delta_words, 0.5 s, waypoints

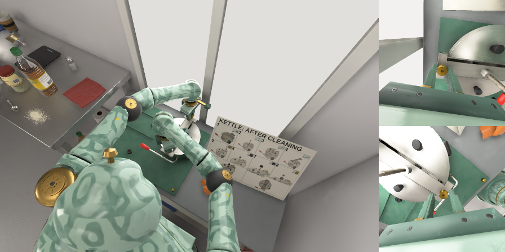R -78 821 396, 2 100 2, 31 1 -95, 35. L 26 846 586, 1 100 1, -58 1 -81, 24. Base. Camera 966, 2 85 53, 100 -2 0

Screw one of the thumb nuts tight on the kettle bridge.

R left 7 down 14 near 4 tipnear 1 tipleft 1 L down 4 tipaway 0 close 24 B500500500
